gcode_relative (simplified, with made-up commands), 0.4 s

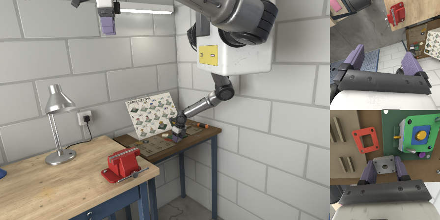R 118 -550 14, 15 -27 -95, -79 -61 5, 46. L 448 -30 691, 0 0 -100, 0 -100 0, 94. Base. Camera 385 841 618, -13 -95 -27, -99 16 -6

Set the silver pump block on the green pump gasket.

T1 G91 G1 X-1.5 Y-9.7 Z58.2 A2.0 B1.0 C-1.0 S37.8
